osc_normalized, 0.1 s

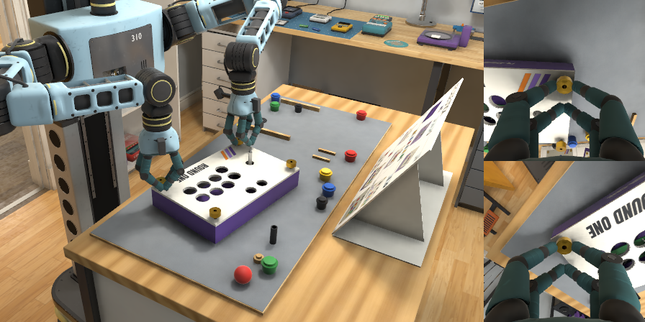R 408 -155 86, 7 -5 -100, 56 83 0, 17, tips 18 -16 130, 19 17 130, -19 5 127, -19 -5 127. L 420 123 85, 8 -1 -100, 0 100 -1, 17, tips 18 17 130, 19 -17 130, -19 -6 127, -19 5 127. Base. Camera 1082 -743 679, -52 68 -52, 78 63 3

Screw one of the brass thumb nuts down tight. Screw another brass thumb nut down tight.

[-0.019, -0.014, 0.001, 0.000, 0.001, -0.305, 0.98, 0.000, 0.000, 0.000, 0.000, 0.000, 0.000, 0.000, 0.000, 0.006, 0.000, 0.001, 0.007, -0.006, -0.021, 0.001, 0.000, 0.001, -0.309, 0.98, 0.000, 0.000, 0.000, 0.000, 0.000, 0.000, 0.000, -0.001, 0.006, 0.000, 0.001, 0.009, 0.000, 0.000, 0.000]
